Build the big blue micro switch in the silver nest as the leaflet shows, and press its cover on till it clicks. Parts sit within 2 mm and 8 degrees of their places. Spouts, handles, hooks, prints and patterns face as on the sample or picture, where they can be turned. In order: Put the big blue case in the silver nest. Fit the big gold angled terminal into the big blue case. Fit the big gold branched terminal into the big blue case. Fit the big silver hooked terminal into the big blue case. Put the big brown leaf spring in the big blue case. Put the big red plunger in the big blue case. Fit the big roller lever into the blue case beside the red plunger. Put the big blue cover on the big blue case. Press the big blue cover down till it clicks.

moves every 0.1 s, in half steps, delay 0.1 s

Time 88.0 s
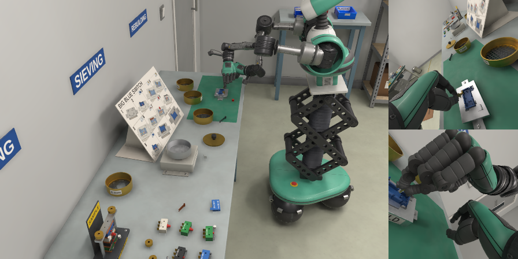C533 R548726744468575557425443534007t515531625i515563626m506544574r490540566l479539559e600661779 L538724710499599488502512599000t515458624i517447625m507455563r490458556l478458551e582655674

L499516504
L499514502500498500500
L500508500
hold
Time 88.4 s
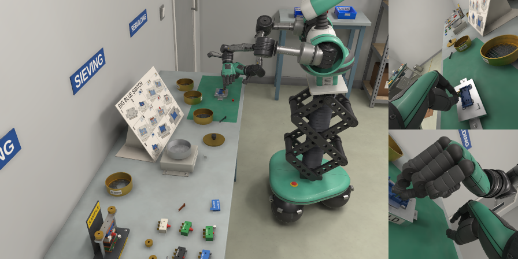C533 R548726744468575557425443534007t515531625i515563626m506544574r490540566l479539559e600661779 L537727711499599487499513599000t515458624i517447625m507455563r490458556l478458551e582658676

hold
hold
L501500498
L501502498
L498504499
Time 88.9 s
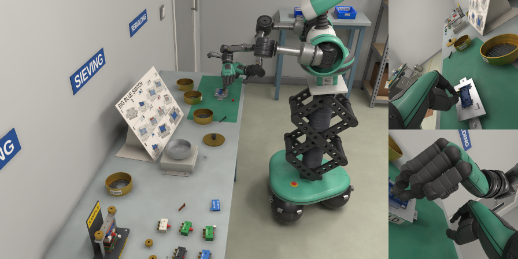C533 R548726744468575557425443534007t515531625i515563626m506544574r490540566l479539559e600661779 L537727711499599488499512599000t515458624i517447625m507455563r490458556l478458551e582658676

hold
hold
L503500500499502502500
L504502498
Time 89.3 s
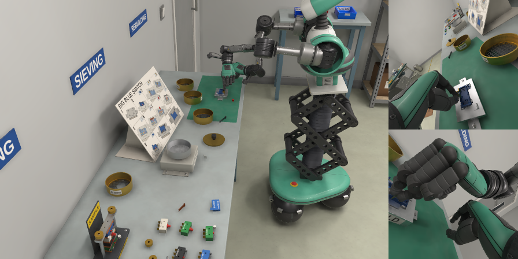C533 R548726744468575557425443534007t515531625i515563626m506544574r490540566l479539559e600661779 L537728711499599488499512599000t515458624i517447625m507455563r490458556l478458551e582658676

L503502500500500500500
hold
L500500503
L499502502
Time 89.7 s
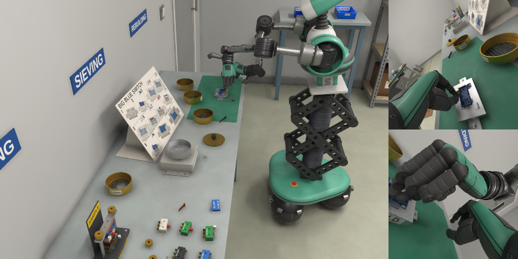C533 R548726744468575557425443534007t515531625i515563626m506544574r490540566l479539559e600661779 L537728711499599487500513599000t515458624i517447625m507455563r490458556l478458551e582658676

L500504500
Lt501493498i501509497r500499500
hold
hold
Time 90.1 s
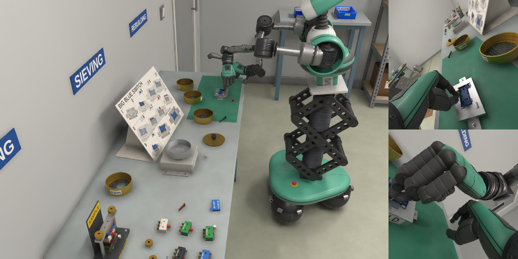C533 R548726744468575557425443534007t515531625i515563626m506544574r490540566l479539559e600661779 L537729711498599487500513599000t515458624i516447625m507455563r490458556l478458551e582659677

hold
hold
L500500503t501494498i501506498
Lt500498499i500502499
L500500506t500501500i500499500
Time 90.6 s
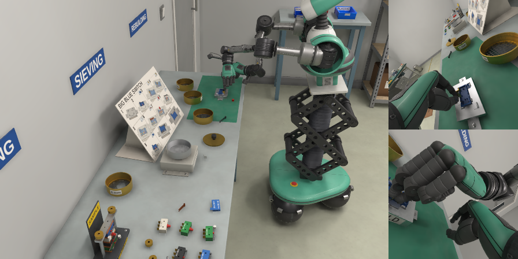C533 R548726744468575557425443534007t515531625i515563626m506544574r490540566l479539559e600661779 L537729711498599487500513599000t515459624i516447625m507455563r490457556l478458551e582659677

Lt500502500i500499500
L502496501t500502500i500498500
L500490500t500502500i500498500
L500486500t500502500i499497500
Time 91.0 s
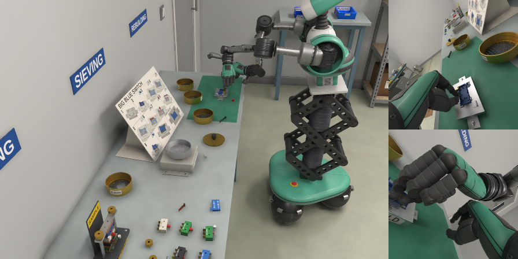C533 R548726744468575557425443534007t515531625i515563626m506544574r490540566l479539559e600661779 L537729712499599487500513599000t515461624i516445625m507455563r490457556l478458551e583659677

L501486498t500502500m500500502r500501502l500501502
L500486497t500502500m500503504r500503504e501486498
L495490496i500499500m500501507r500502506l501502505
L494496495m500500504r500501504l501503504
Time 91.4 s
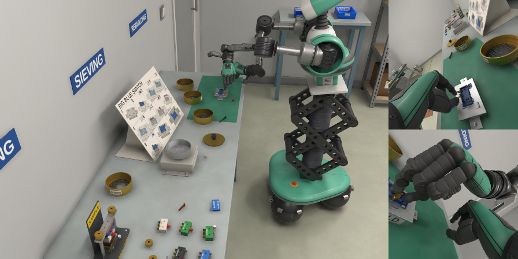C533 R548726744468575557425443534007t515531625i515563626m506544574r490540566l479539559e600661779 L537726711499599487500513599000t515463624i516443626m507456565r490459558l478459552e583657677

L495500496m500500503l501502505
Lm500500502r500500502l500501504
Lr500500502
Lm500500502r500500502
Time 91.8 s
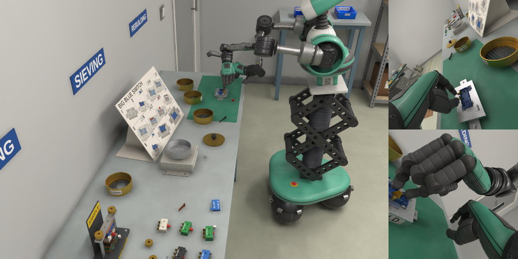C533 R548726744468575557425443534007t515531625i515563626m506544574r490540566l479539559e600661779 L536725711499599487500513599000t515464624i516442625m507457570r490460563l479461558e583657677

Lt500498500i500503500m499500504r500500503
L500500503t500496500i500505500r500500502
L499500507t500496500
L498502506t500496500i500505500m500499500
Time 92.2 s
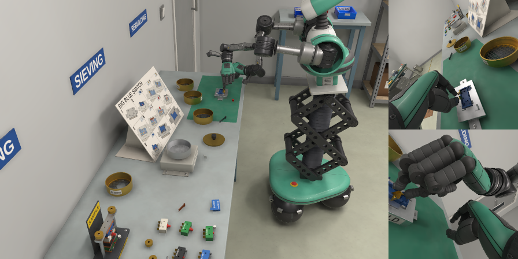C533 R548726744468575557425443534007t515531625i515563626m506544574r490540566l479539559e600661779 L536726711499599487500513599000t515461624i516445626m506457574r490460566l478461559e583657677

L499506502t500496500i500503500
L500510500t501496499i501505499
L501510498t501491497i502511496m500500497r500500497l501499498
L500510497i502510497
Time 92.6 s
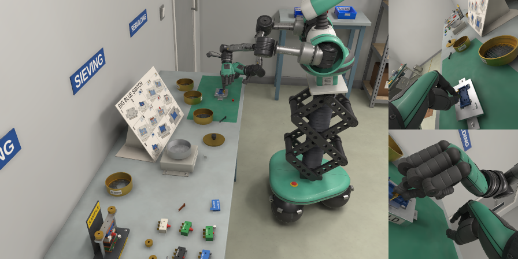C533 R548726744468575557425443534007t515531625i515563626m506544574r490540566l479539559e600661779 L536727712499599487500513599000t515459624i517448626m506456574r490460566l478461559e583658678

L500510497m500500497r500500497l501499497
L498512496m500500497r500500497
L500514494m500500497r500500497l500500498
L498516493m500500497r500500497l500500498
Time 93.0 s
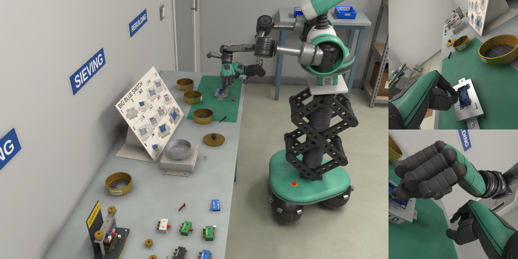C533 R548726744468575557425442534007t515531625i515563626m506544574r490540566l479539559e600661779 L536728711498599487500513599000t513457624i517450625m506456570r490460562l479460556e583658678

L498514496m500500497r500499498l500500498
L500514497l500499498
L498512499r500499499
L498502499
L498492499
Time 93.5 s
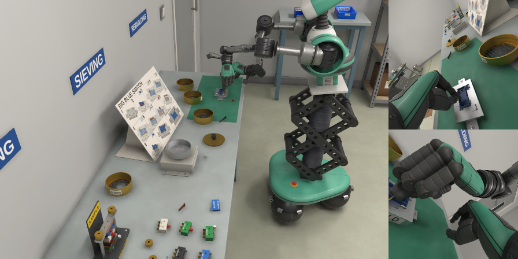C533 R548726744468575557425442534007t515531625i515563626m506544574r490540566l479539559e600661779 L536728711498599487499513599000t513457623i518450625m506456566r490459559l479459553e583659677

L500482497t503499500i500502499m500500501r500500501l500500501
L501474498t503506500i499494500m500500505r500501504
L502480501t503511501i498489500m500500506l501503504
L502492501i498489500m500500506l501502504
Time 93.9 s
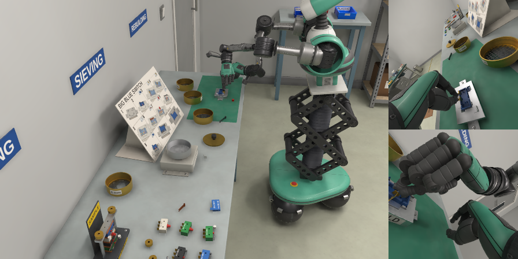C533 R548727744468575557425443534007t515531625i515563626m506544574r490540566l479539559e600661779 L536725710499599487500513599000t512459624i517449625m506456568r490459560l478459554e582657676

Lr500500502
Lm500500502r500500502l500500502
L500498497t500501500
L502484483500506500500r500500502l500500501
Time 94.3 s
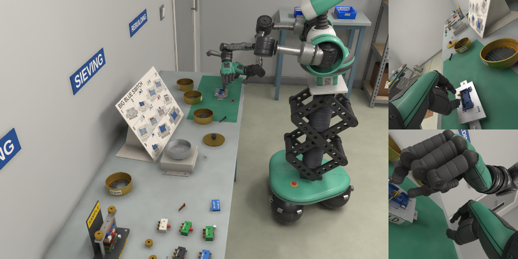C533 R548726744468575557425443534007t515531625i515563626m506544574r490540566l479539559e600661779 L536724710499599487500513599006t515468625i516438625m506456574r490460564l479461558e583657676

L503470466500514500500
L503462444501530498500e499448425
L504466427500546497500e505440405
L507470421498556496500l500500501e513442393
